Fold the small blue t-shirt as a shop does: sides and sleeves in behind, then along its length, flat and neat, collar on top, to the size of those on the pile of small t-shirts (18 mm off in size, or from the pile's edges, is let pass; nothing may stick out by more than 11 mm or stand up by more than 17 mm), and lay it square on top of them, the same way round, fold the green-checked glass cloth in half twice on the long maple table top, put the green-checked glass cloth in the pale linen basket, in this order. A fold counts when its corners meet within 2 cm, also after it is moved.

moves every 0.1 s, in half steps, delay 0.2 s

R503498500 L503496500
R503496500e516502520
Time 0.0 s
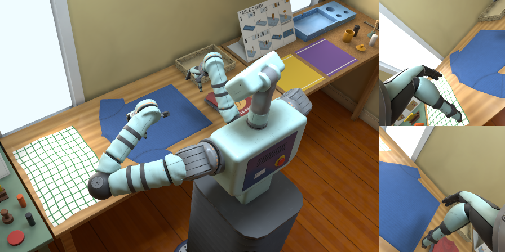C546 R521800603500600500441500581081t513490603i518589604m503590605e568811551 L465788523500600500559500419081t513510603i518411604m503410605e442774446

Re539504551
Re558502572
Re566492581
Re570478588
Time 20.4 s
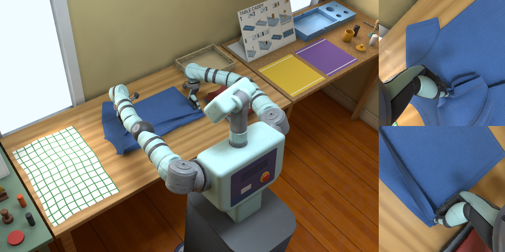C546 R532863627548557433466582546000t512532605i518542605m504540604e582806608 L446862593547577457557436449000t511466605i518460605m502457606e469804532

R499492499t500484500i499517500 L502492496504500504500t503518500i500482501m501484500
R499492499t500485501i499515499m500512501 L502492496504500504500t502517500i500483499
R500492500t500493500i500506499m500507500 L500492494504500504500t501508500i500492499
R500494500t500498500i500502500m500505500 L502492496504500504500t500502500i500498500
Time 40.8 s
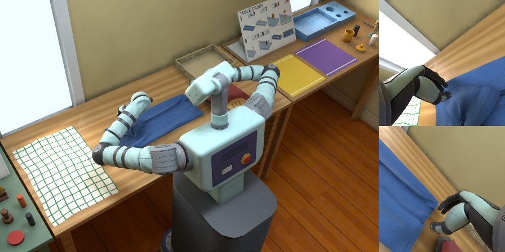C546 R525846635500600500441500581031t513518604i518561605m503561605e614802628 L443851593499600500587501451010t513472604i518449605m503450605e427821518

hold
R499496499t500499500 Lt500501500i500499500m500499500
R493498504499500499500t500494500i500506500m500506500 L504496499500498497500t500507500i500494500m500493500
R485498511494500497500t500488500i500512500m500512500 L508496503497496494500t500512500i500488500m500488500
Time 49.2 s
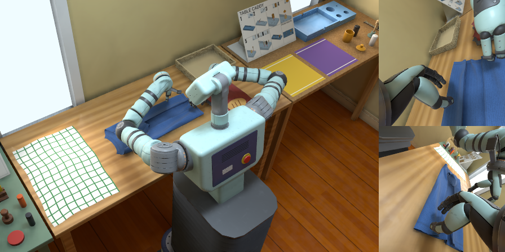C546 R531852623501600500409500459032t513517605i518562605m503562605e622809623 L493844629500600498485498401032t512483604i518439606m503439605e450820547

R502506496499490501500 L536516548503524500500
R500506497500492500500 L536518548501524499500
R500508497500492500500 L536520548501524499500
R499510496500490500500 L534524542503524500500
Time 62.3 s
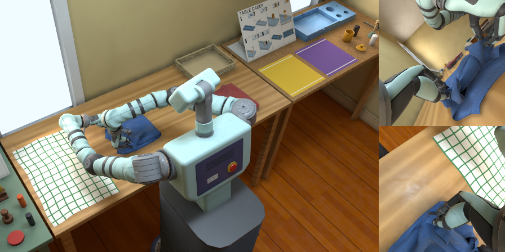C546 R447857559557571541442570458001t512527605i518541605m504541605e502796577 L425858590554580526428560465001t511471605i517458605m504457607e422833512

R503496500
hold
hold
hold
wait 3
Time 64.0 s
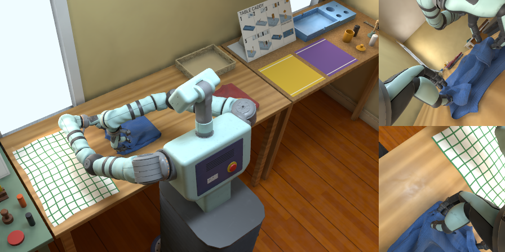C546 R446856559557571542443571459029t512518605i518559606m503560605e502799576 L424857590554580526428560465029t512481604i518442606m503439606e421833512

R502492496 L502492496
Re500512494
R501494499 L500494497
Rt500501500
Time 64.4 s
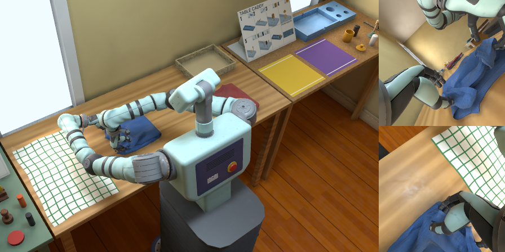C546 R446855558557571541443571459036t512515605i517563605m503563605e501798575 L423856589554580526428560465035t512484604i518437605m503437605e421832511

hold
L504496499
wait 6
R503496500498500504500t500497500i500503500m500503500 L503496497500498503500t500504500i500497500m500497500
R503496500497500506500t500492500i500508500m500508500 L503496497498498504500t500509500i500491500m500491500
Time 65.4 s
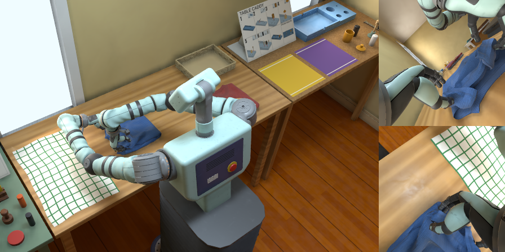C546 R446855558557571541443571459035t513516605i517563605m503563605e501799574 L423856589554580526428560465035t512484604i518437605m503437605e421832511

R503496500494500508500t500488500i500512500m500512500e505496517 L504496499497498506500t500512500i500488500m500488500
R501496499491500511500 L504496499495498510500
R501496499489500515500e511492530 L503496497494498514500
R501496499488500516500e514488533 L504496496492498515500
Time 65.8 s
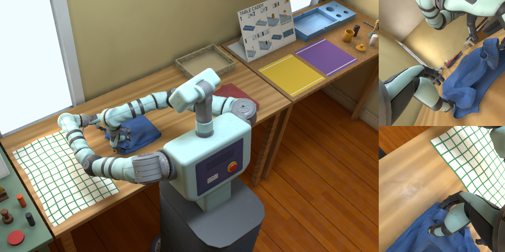C546 R445855558554575539439566456052t512507605i518572606m503572605e502798577 L423856589550583525426556463054t512493605i518427605m503427605e421832510

R503496500488500516500 L504496496492498515500
R501496501487500518500 L504496496491498517500
R500496500485500519500 L504496496491498517500
R500498500485500519500 L506496497491496517500
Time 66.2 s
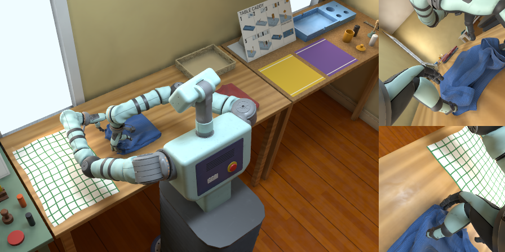C546 R445855558544584532432554451059t512504605i518575606m503575605e506797585 L423856588540589521421545459060t512497605i518424605m503424605e419832508

R500496500487500518500 L506496497491496517500
R501496501487500518500 L506496497491496517500
R501496501487500518500 L504496496491496517500
R501496501487500518500 L506496497489496518500
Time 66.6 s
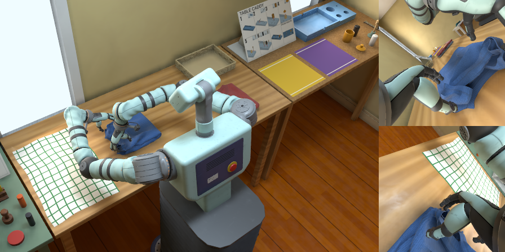C546 R443855558531592523425539446059t512503605i518575606m503576605e511800592 L423857588527595515417531454060t512497605i518424605m503424605e418831506

R503496503487500518500 L507496496489496518500
R503496503487500518500 L507496496489496518500
R501496501485500519500 L509498498489496518500
R501496501485500519500 L507498499488496516500
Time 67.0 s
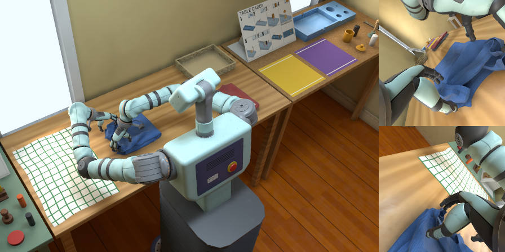C546 R443855558517598513421522443059t512503605i518575606m503576605e517805598 L423857587514599508415516449060t512497605i518424605m503424605e416829505

R501496504487500518500 L507496496488496516500
R501496504487500518500 L507496496489496518500
R500496503487500518500 L507496496489496518500
R497498500487498518500 L505498493489496518500
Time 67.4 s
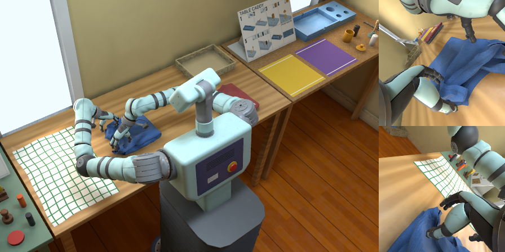C546 R442855558503600503419504442059t512503605i518575606m503576605e524811603 L424857586500600500416500446060t512497605i518424605m503424605e415827505

R489498494487500518500 L496498487488496516500
R481498488487500518500 L485496481489496515500
R474498483487500518500 L476496473491496514500
R470498479488500516500 L470498470490496512500
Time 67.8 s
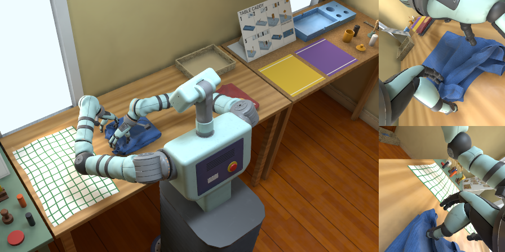C546 R439855557490599493420487442059t512503605i518575606m503576605e528818604 L423857584487599491419484444060t512497605i518424605m503424605e413824506

R470498476492500512500 L469498472493498510500
R473498476495500507500 L471498475497500506500
R477500478 L474500478497500503500
R481500482498500504500 L479500484
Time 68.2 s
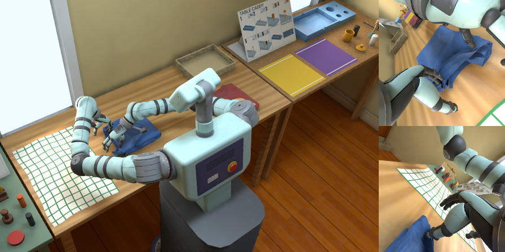C546 R432855553480597485422475443059t512503605i518575606m503576605e527824599 L415857578479597485422474443060t512497605i518424605m503424605e411821502

R485498487 L485498487499500501500
R491498490 L491498490500500503500
L497498494
hold
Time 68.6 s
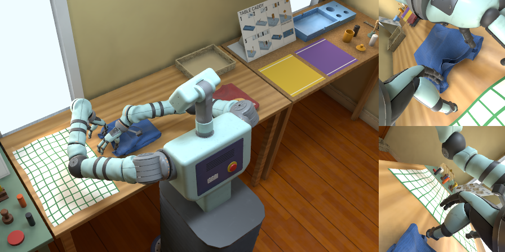C546 R427856549478596484422473443059t512503605i518575606m503576605e523824595 L410858574478596484422473444060t512497605i518424605m503424605e409820499

R501496499
hold
hold
R504496499
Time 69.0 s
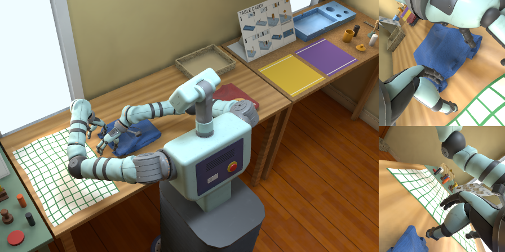C546 R426856549478596484422473443059t512503605i518575606m503576605e522824594 L410858574477596484422473444060t512497605i518424605m503424605e409820499

R506492500 L501494499t500504500i500496500m500496500
R508484500501502499500 L503486500t500510500i500491500m500491500
R513472502503502497500 L504476499502500496500t500513498i500488499m500487500
R520462504503502494500 L504468499503500494500t501510498
R525456507503504494500 L506466500506500495500i500495499
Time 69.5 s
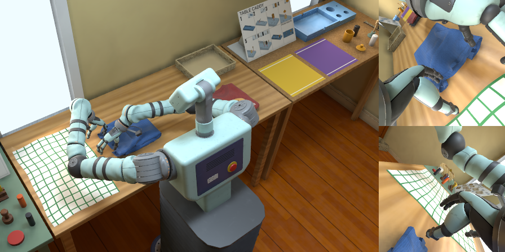C546 R427854549478596485422474444059t512503605i518575606m503576605e522824595 L410857574478596484422473444073t512503605i518418605m503418605e409820499

R533454513503508494500 L507466502506500495500t500502500
R542458519503510494500 L511470503505500493500
R550462525502512496500 L517474506505500493500
R557466529500514497500 L522478507505500493500
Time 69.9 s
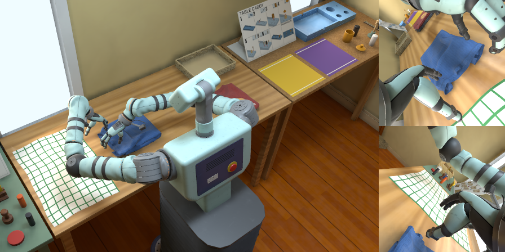C546 R433845551482598488418478447059t512503605i518575606m503576605e524818600 L411850574483598488421479443081t513511603i518411604m503411605e408817498

R562470535501516499500 L527480508505500493500
R565472538501516499500 L529482511503500494500
R566474540500516497500 L532486514504500496500
R568478544500516497500 L535488514506500495500
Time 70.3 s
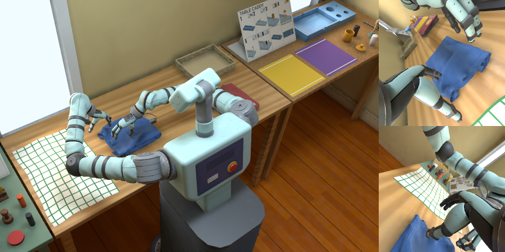C546 R446838559482598492412480456059t512503605i518575606m503576605e534813609 L416846576488599491420485442081t512510603i518411604m503411605e408816498

R569484545500516497500 L536490513505500493500
R568488544500516497500 L535492511503500494500e508514514
R565492544500518497500 L532494511503500494500e511516515
R562496544500518497500 L532494511504500496500
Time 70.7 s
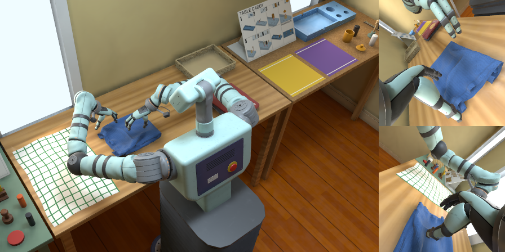C546 R460834568482598494407481468059t512503605i518575606m503576605e548810617 L423844579492600494419490442081t512510603i518411604m503411605e409817500

R560496545501520499500 L534494510503500497500
R560498545501522499500 L534498510
R559500544500522500500 L534498510501500499500
R558500545499522499500 L532498508503500497500
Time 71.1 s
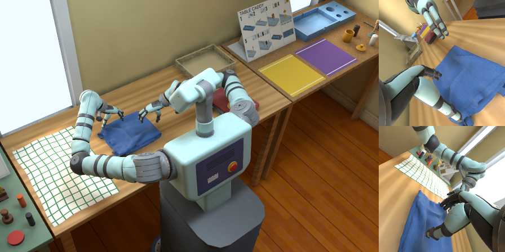C546 R474834578482598497403482482059t512503605i518575606m503576605e564808622 L430844582495600496419494442081t512510603i518411604m503411605e410820502

R557500548499520499500 L532500508
R556500549501520499500 L534500507501500499500
R555502548501522499500 L534500507502500496500
R555504548500522500500 L534502507
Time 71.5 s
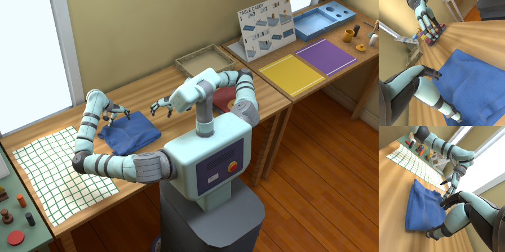C546 R487834589482598499402482498059t512503605i518575606m503576605e581805622 L438844584496600498419495442081t512510603i518411604m503411605e412821505

R555506550500522500500 L535502509501500499500
R553506552501522499500 L535502509501500499500
R550506549501520499500 L534504507503500497500
R546508544500520500500 L529506505
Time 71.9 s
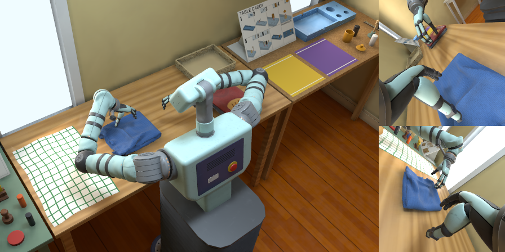C546 R499836600482598503403482515059t512503605i518575606m503576605e598801619 L445845586498600498419497442081t512510603i518411604m503411605e414823507

R541508539500518500500 L525506504
R531506531501512499500 L521504502501500499500
R523504522501508499500 L515502502
R515502513500506500500 L511502500
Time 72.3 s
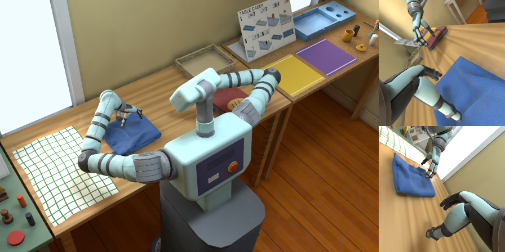C546 R509838610483598505406482528059t512503605i518575606m503576605e611796613 L451847588499600500419499442081t512510603i518411604m503411605e416825509

R507500505500504500500
hold
hold
hold
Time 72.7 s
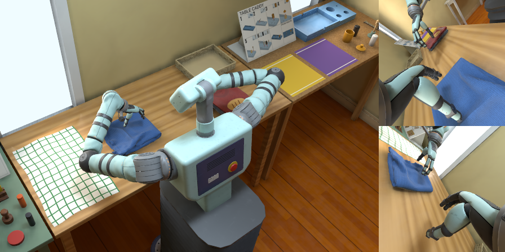C546 R511839613483598506407482532059t512503605i518575606m503576605e614794611 L453848589499600500419499441081t512510603i518411604m503411605e416826510

hold
R497496497 L499496496
L496496496
R499498496
L500498497
hold
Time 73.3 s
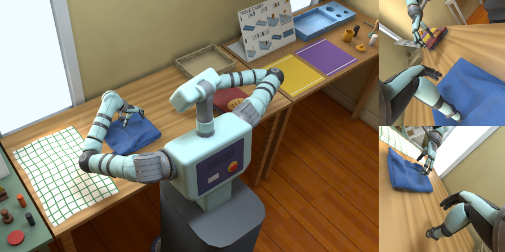C546 R511839613483598506407482532059t512503605i518575606m503576605e614794612 L453848588499600500419499441081t512510603i518411604m503411605e416826509

Lt500499500i500503501m500502500
L501500499t500496501i500506501m500506500
L504504502t500495501i500506501
L507512505501500499500t500493502i500504501m500501501
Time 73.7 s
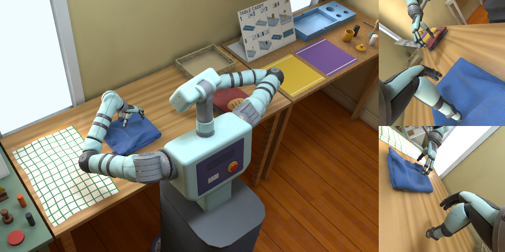C546 R511839612483598506407482532059t512503605i518575606m503576605e614794612 L453848588499600500419499441081t512510603i518412604m503412605e416826509

L508518506t500497500i500501500m500501500
L508522506t500499500
L508524506501500499500e517524506
L508524503m500501500
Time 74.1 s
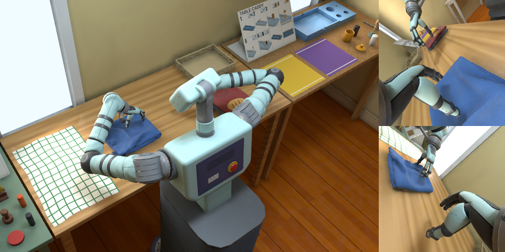C546 R511839613483598506407482532059t512503605i518575606m503576605e614794612 L454852590500600500419500442075t513504605i518417605m503415605e418828510

L504524502
L503524500
L500526497
L500524497
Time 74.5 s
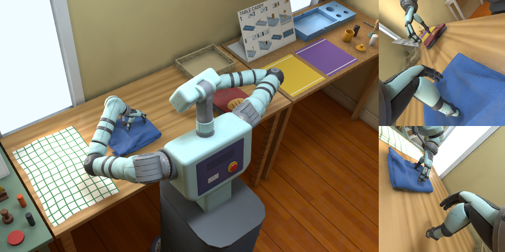C546 R511839613483598506407482532059t512503605i518575606m503576605e614794612 L456858591501600501419501442075t513504604i518417605m503417605e421832510

L500524497
L500520497
L500514497
L500506497
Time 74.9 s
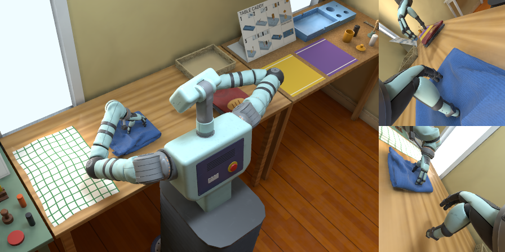C546 R511839613483598506407482532059t512503605i518575606m503576605e614794612 L456864591501600501419501442075t513504604i518417605m503417605e422836509

hold
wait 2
Lt501500500
Lm501500500
L500500497500498500500
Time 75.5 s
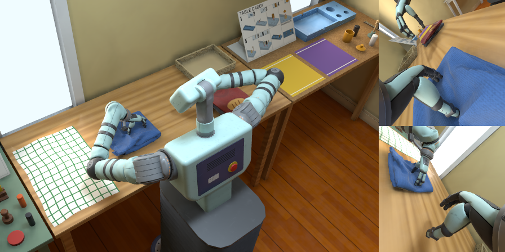C546 R511839613483598506407482532059t512503605i518575606m503576605e613794612 L456865591501600501419501442075t512505604i518417605m503417605e423837509

L501500499500496500500m501500501
L501500499501492499500i500500501
L504500499501484499500
L506500500500480500500
L506500500500478500500t502499501
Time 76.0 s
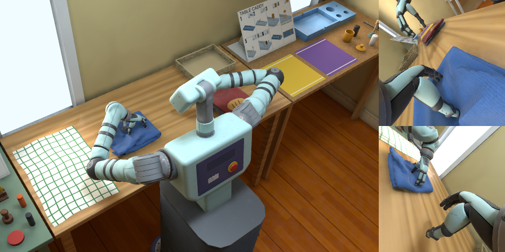C546 R511839613483598506407482532059t512503605i518575606m503576605e613794612 L456865591501600501421502439076t512505604i518417605m504417605e423837508

L506500500500476500500m499500500
L507500502500474500500t502498501i500500499
L507500502500474500500t501495501i500499500
L506500500500474500500t501491502i500502501m499502500
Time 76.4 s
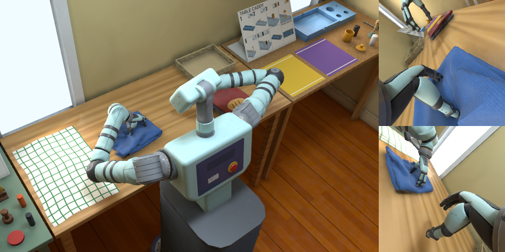C546 R511839612483598506407482532059t512503605i518575606m503576605e613794612 L457865592501600502432502427076t512506605i518417606m504417606e423838506

L506500500500474500500t501487502i500506502m499503500e510514496
L508500500500474500500t502489501i500506501
L507502502500476500500t502490501i500505501
L506502500500476500500
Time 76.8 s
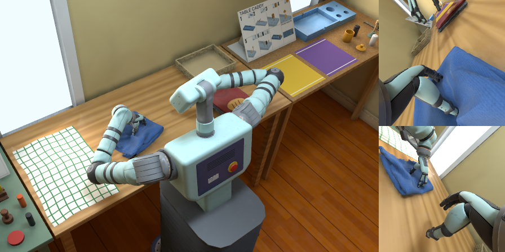C546 R511839612483598506407482532059t512503605i518575606m503576605e613794612 L459865592500600502447502415069t511501606i518419607m504418605e424840505

L506502500500478500500t502496500
L504502499501484499500t502499500i500498499
L503502500501488499500t502501500i500497499m500499500
L501502499t502503500i500496499
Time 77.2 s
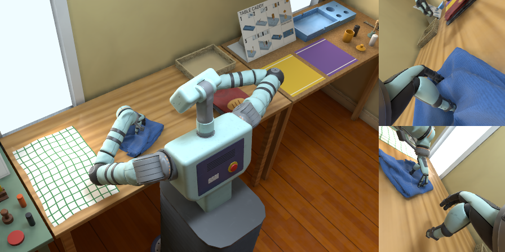C546 R511839612483598506407482532059t512503605i518575606m503576605e613794612 L460865593500600501463501407059t511494606i518424608m503421605e425842505

Lt503504500i500494499m500498500
Lt503504499i500494498
Lm500498500
Lt502501500
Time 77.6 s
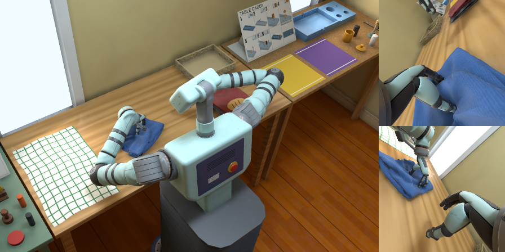C546 R511839612483598506407482532059t512503605i518575606m503576605e613794612 L460865593500600502467502406062t510496606i518423608m504421605e426842505

Lt502501500
Li500497499
hold
Lt502502500i500496499e476472503
L501502499t502503500e453438505
Le450424508
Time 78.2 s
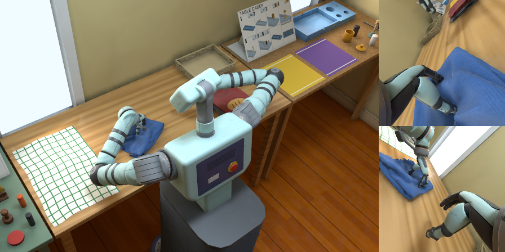C546 R511839612483598506407482532059t512503605i518575606m503576605e613794612 L460865593500600502467502406065t511498605i518422607m504419605e426843505

L500500497499500499500t502503500i500496499e454422509
Lt502501500e463422513
Lt502499500i500498499e471426513
L499500496t502496500i500500499m500501500e484454509
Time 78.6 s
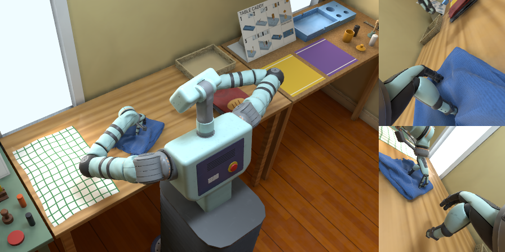C546 R511839612483598506407482532059t512503605i518575606m503576605e613794612 L461865593500600502467502406068t511500605i518421607m504419605e416827507

Le494484503
Lt502498500
Lt501500500i500497499
Lt501501500
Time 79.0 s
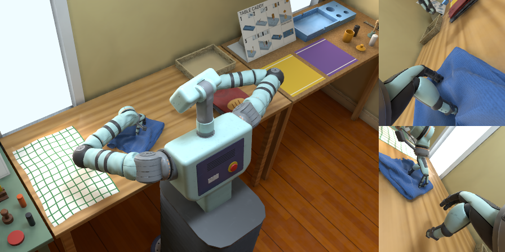C546 R511839612483598506407482532059t512503605i518575606m503576605e613794612 L460865593500600502467502406066t511499605i517422607m504419605e412817509

hold
L500502497500498500500t501501500i500496498m500499500
L500502497500494500500
L501500499500492500500t502502500
L503500500500488500500
L503500500500484500500
